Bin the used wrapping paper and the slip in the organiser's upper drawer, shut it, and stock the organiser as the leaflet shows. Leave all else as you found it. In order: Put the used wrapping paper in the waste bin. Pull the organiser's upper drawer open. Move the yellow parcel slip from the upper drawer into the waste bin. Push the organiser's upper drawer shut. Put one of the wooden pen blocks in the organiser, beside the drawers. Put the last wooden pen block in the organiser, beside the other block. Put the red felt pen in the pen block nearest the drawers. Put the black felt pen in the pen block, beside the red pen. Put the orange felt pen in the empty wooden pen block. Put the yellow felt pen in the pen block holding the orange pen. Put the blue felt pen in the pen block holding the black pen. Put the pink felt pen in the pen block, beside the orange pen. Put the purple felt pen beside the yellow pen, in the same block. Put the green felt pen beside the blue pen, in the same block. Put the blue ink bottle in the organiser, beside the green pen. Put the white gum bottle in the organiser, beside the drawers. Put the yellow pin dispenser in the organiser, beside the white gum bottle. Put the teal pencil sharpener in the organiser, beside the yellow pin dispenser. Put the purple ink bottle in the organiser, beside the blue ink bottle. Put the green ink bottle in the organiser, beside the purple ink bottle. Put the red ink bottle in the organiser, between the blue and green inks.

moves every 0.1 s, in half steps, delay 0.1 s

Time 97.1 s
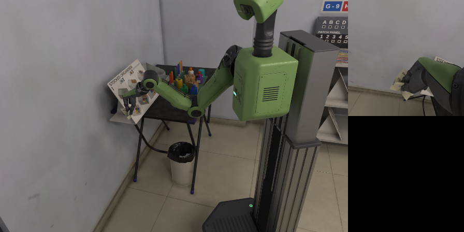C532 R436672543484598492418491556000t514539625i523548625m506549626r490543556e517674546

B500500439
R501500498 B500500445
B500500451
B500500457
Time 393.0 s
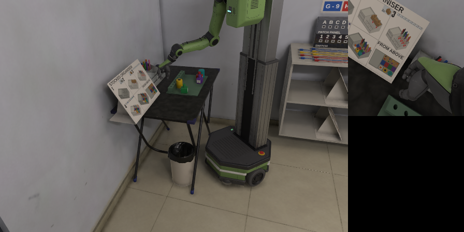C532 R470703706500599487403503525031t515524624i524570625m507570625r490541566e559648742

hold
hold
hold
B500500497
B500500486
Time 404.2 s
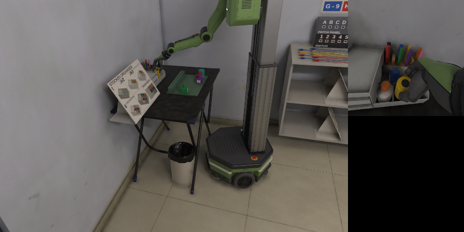C532 R452712763479595478428500569040t514518624i524573625m506574625r490543556e550641747

hold
R500510500499500502500
R500522500
R501526498500498500500
R500522500
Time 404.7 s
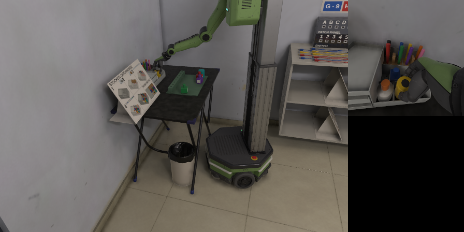C532 R452715763478595477428500569040t514518624i524573625m506574625r490543556e548640747

R500516500
R500512500
hold
hold
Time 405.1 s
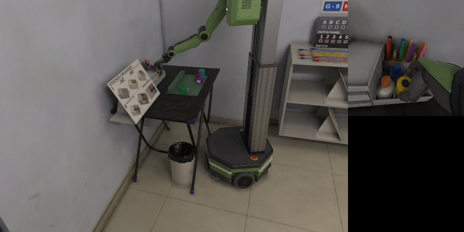C532 R453718763479595477427500569040t514518624i524573625m506574625r490543556e546639746

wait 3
R500500500t500511498i499494499m500494498
Rt500501500i500499500m500499500
Rt500499500i500502500m500502500
Rt500498500i500503500m500503500
Rt500497500i500504500m500504500
Rt500493500i500508500m500507500r500499502
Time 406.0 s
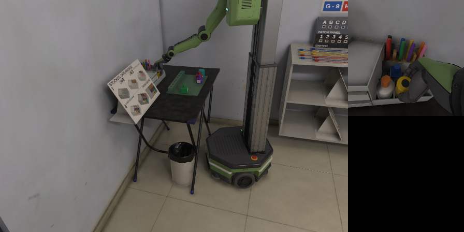C532 R452718763479595477427500569045t514516624i524575625m506576626r490543556e545639746

Rt501495500r500498506
Rr500497507
Rr500498506
Rr500499504
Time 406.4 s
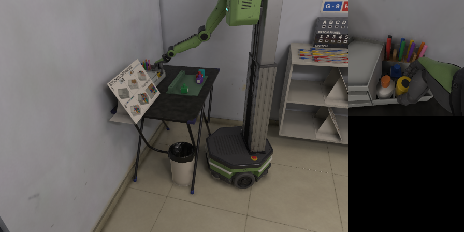C532 R452718763479595477427500569057t515510624i524583625m506583626r490541561e545639746

R500492500
R500476500
R502462501r500500501
R504454501502502501500
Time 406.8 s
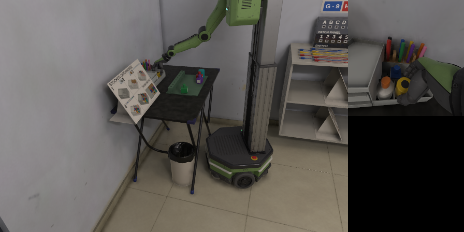C532 R452716763478595478427500569058t515510624i524583625m506583626r490540565e547640746

R520452509504500501500
R546454525510498500500
R574464538514494500500
R593476541519490501500
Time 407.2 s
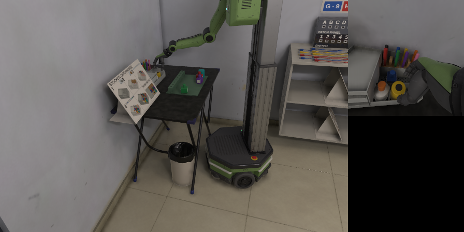C532 R457706766478596481427497569058t515510624i524583625m506583626r490540566e557644750

R603486538520486499500
R607490532520484499500
R610494521518480498500
R611496510517476497500
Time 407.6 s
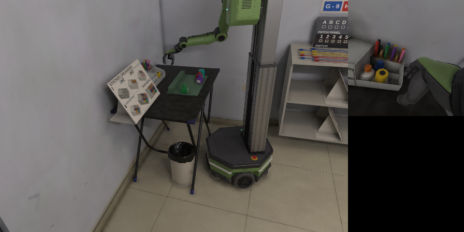C532 R478702775479598493422488561058t515510624i524583625m506583626r490540566e580645762

R612496498515472496500
R612496487513468495500
R612500477512466494500
R611502468507466493500
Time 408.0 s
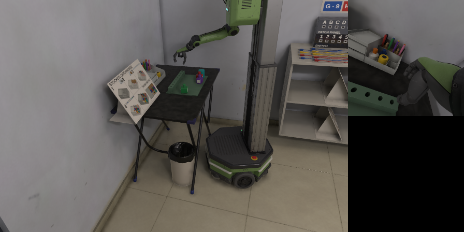C532 R501701775482598501411484542058t515510624i524583625m506583626r490540566e603638773

R610506463505466493500
R611508458503466492500
R605516459500468493500
R598522462499472494500
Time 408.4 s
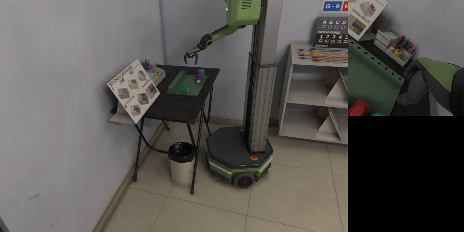C532 R524702768487599501402487518058t515510624i524583625m506583626r490540566e620627779

R582530470500478497500
R558534480501486498500
R531526490
R512512496500498500500
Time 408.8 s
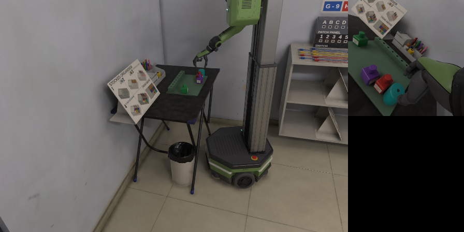C532 R540708762489599500401489502058t515510624i524583625m506583626r490540566e630623777

hold
hold
hold
hold
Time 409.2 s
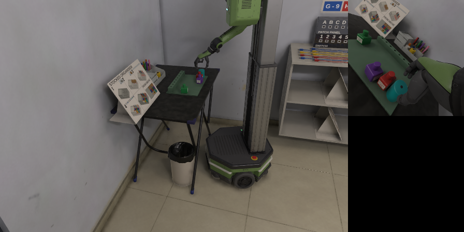C532 R542709761489599500401489501058t515510624i524583625m506583626r490540566e631623776

R500512500500502500500t500496500i500505500m500505500
R500522500500504500500
R500526500500504500500i500503500
R500522500
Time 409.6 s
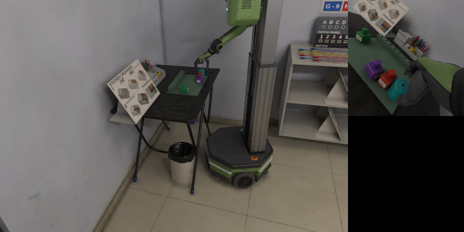C532 R542712761489599500401489503065t515507624i524587625m506587626r490540566e631625774

R500522500500502500500
R500518500500502500500
R498510499500502500500
hold
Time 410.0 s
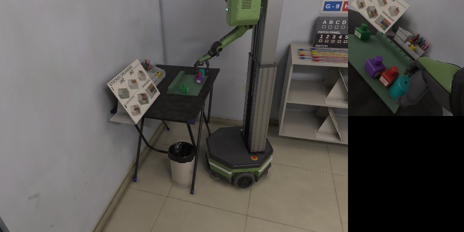C532 R542716761489599500401489504066t515506624i524587625m506588626r490540566e630628770

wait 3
Rt500506500i500495500m500495500
hold
Ri500495500m500495500
Rt500504500i500495500m500495500
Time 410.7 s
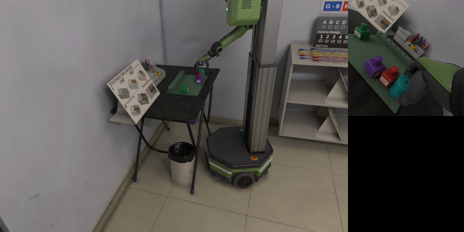C532 R542717761489599500401489504058t515510624i524583625m506584626r490540566e630629769

Rt500504500i500495500m500495500
Rt500504500i500495500m500495500
Rt500504500i500495500m500494500
Rt500504500i500495500m500494500
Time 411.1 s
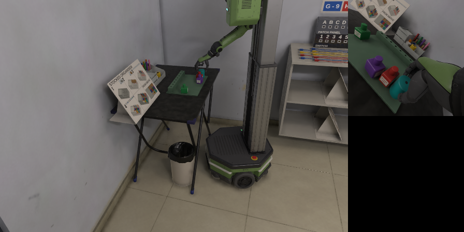C532 R542717761489599500401489504048t515515624i524578626m506578626r490540566e630629769

Rt500501500i500499500m500499500
Rt500509499i499496499m500497498r500500499
Rt501518497i499493498m500493497r500500497
Rt502522496i499490498m500490497
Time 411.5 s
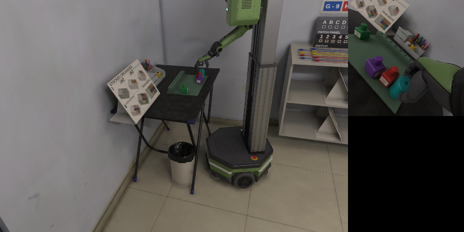C532 R542717761489599500401489504044t515516624i524576625m506576625r490540565e630629769

R500490500500498500500r500500497
R500470500500496500500t502522495i499488498m500489497r500500497
R500456500500492500500r500500497
R500452500500492500500r500500497
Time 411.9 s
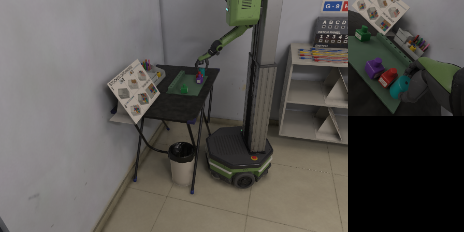C532 R542713761489599500401489502043t515518624i524575625m506575625r490540561e631627772

R500462500500494500500
R500480500500496500500r500501497
hold
hold
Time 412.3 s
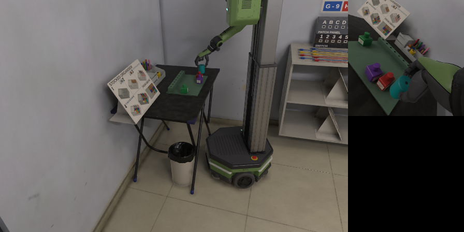C532 R542706761490599500401490498043t515518624i524575625m506575625r490541558e630621779

Rr500501499
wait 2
R480498508503504500500r499502499
R458496517506508502500
R434496527508512503500
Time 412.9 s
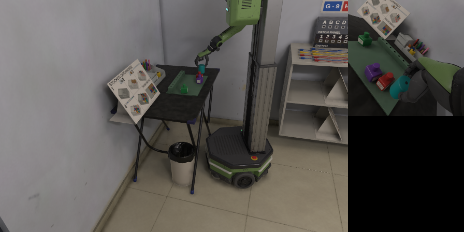C532 R541706762490599500401490499043t515518624i524575625m506575625r490542556e630621779

R419496535509516504500
R406494536510518503500
R399492536510520503500
R395490534508522503500
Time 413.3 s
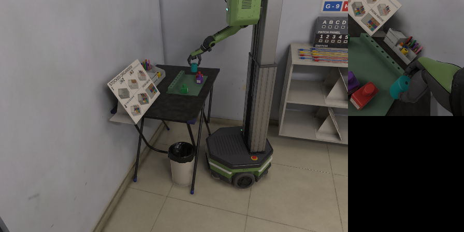C532 R525705769488599508401487509043t515518624i524575625m506575625r489544555e620629777

R393488530505522503500
R393484527503522502500
R392480524502520501500
R391478519500520500500
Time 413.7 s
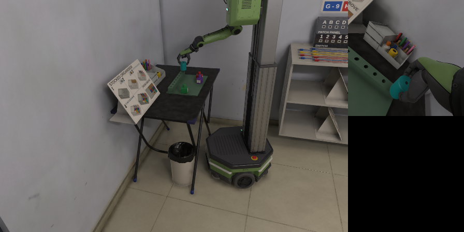C532 R503703776488598513404485524043t515518624i524575625m506575625r489544555e603639771

R391476511498518499500
R392474504496516499500
R392474497494516498500
R394480491490514497500
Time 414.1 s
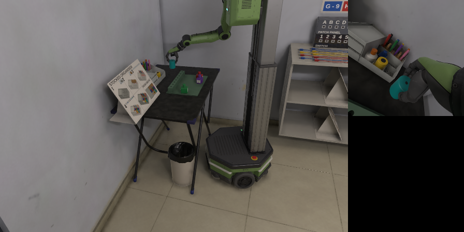C532 R481699778490599513408486537043t515518624i524575625m506575625r489544555e581644763

R398488484490510497500
R418512484490506497500
R442532488491504499500
R473540500
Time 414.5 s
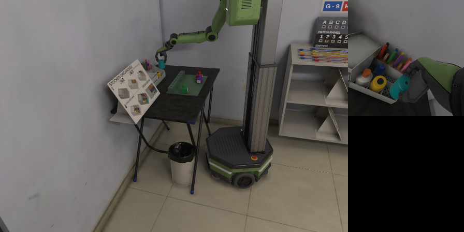C532 R460698775494600506411492545043t515518624i524575625m506575625r489544555e558642755

R495536514
R505532513500500500500
R504522508
R502512501
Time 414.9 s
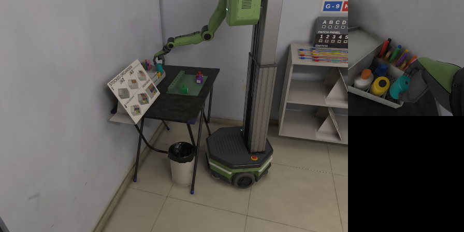C532 R457706776494600504411493546043t515518624i524575625m506575625r489544555e552640753

hold
hold
R502500501
hold
